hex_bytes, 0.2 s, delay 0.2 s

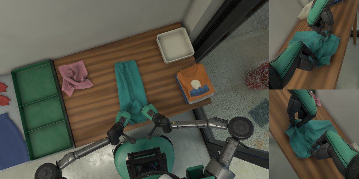R 67 1132 45, -6 100 6, -71 -8 70, 0, tips 15 37 125, 17 52 126, 6 45 63, -10 41 57, -21 41 51. L -41 1134 13, 4 100 5, -40 7 -91, 0, tips 15 -35 124, 17 -50 125, 7 -44 64, -10 -41 58, -21 -40 52. Base. Camera 1164, 0 99 17, 100 0 0

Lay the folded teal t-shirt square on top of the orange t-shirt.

7E182C73E800800800FFF8008008008008008008008008008058167F68008008007DA7D2734800800800FFF8008008008008008008008008008008008007F97EE7EE800800800
